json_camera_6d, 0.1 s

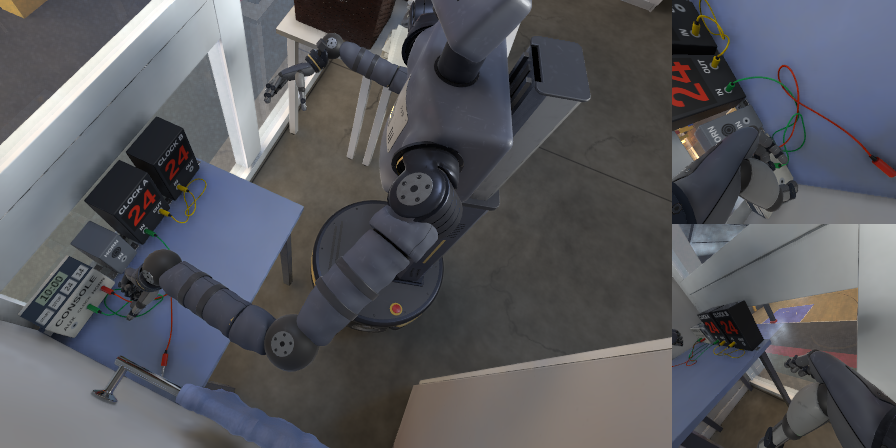R -156 -377 1216, -22 96 18, -98 -22 0, 96, tips 15 -12 123, 21 106 124, 4 106 125, -13 107 122, -28 104 102. L -476 199 917, -58 79 22, 29 45 -85, 15, tips 15 -26 124, 15 -68 125, 6 -43 74, -10 -40 66, -21 -39 59. Base. Camera 1052, 9 -41 -91
{"right": {"position": [-0.156, -0.377, 1.216], "rotation": [-0.044, 0.177, -0.983, -0.975, -0.221, 0.004], "gripper": 0.096, "thumb": [0.015, -0.012, 0.123], "index": [0.021, 0.106, 0.124], "middle": [0.004, 0.106, 0.125], "ring": [-0.013, 0.107, 0.122], "little": [-0.028, 0.104, 0.102]}, "left": {"position": [-0.476, 0.199, 0.917], "rotation": [0.763, 0.428, 0.485, 0.287, 0.448, -0.847], "gripper": 0.015, "thumb": [0.015, -0.026, 0.124], "index": [0.015, -0.068, 0.125], "middle": [0.006, -0.043, 0.074], "ring": [-0.010, -0.040, 0.066], "little": [-0.021, -0.039, 0.059]}, "base": [0.000, 0.000, 0.000]}

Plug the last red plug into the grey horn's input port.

{"right": {"position": [-0.156, -0.376, 1.216], "rotation": [-0.044, 0.177, -0.983, -0.975, -0.221, 0.003], "gripper": 0.096, "thumb": [0.015, -0.012, 0.123], "index": [0.021, 0.106, 0.124], "middle": [0.004, 0.106, 0.125], "ring": [-0.013, 0.107, 0.122], "little": [-0.028, 0.104, 0.102]}, "left": {"position": [-0.468, 0.212, 0.914], "rotation": [0.760, 0.299, 0.578, 0.407, 0.475, -0.780], "gripper": 0.015, "thumb": [0.015, -0.026, 0.124], "index": [0.015, -0.068, 0.125], "middle": [0.006, -0.043, 0.074], "ring": [-0.010, -0.040, 0.065], "little": [-0.021, -0.039, 0.059]}, "base": [0.000, 0.000, 0.000]}
